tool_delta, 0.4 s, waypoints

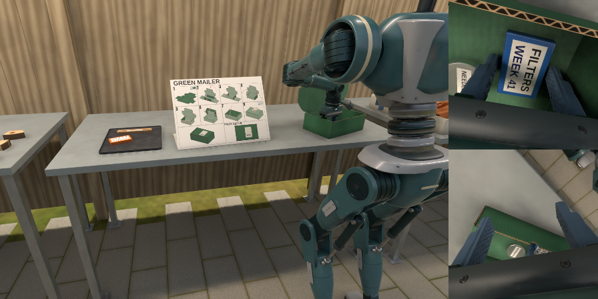R 704 315 1182, -1 100 0, -35 0 -94, 77. L 516 457 1245, 0 100 0, -86 0 -51, 60. Base. Camera 475, 0 42 91, 100 -1 0

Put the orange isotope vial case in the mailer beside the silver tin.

R494506501500500496500 L499510398500500504500 B500500500
